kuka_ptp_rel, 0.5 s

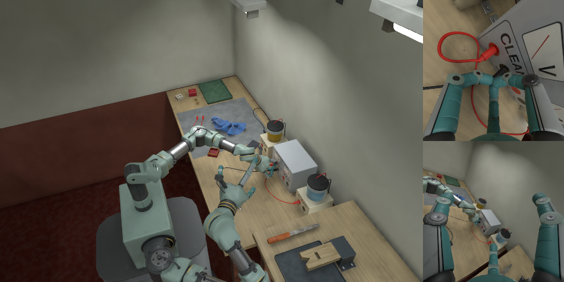R joints 89 42 -23 136 -126 87 -69, 395 -87 484, 61 79 -7, 79 -61 -1, 142, tips 0 -82 147, 71 41 147, -71 41 147. L joints 86 41 -92 91 -148 75 41, 689 242 47, 63 2 -78, 77 3 63, 1, tips 0 6 130, 9 -4 133, -9 -4 133. Torso joints 256. Base. Camera 149 -752 1285, 16 73 -67, 96 -28 -8

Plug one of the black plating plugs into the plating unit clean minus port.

R: PTP_REL {A1 -0.07, A2 -0.01, A3 -0.03, A4 -0.06, A5 -0.01, A6 -0.05, A7 -0.06}
L: PTP_REL {A1 -0.06, A2 -0.92, A3 0.24, A4 -2.18, A5 0.82, A6 -0.73, A7 -1.02}
L: GRIP(0.0)
L: SET_thumb({thumb_x 0.0, thumb_y 1.0, thumb_z 1.0})
L: SET_index({index_x 2.0, index_y -2.0, index_z 2.0})
L: SET_middle({middle_x -2.0, middle_y -0.9, middle_z 2.0})
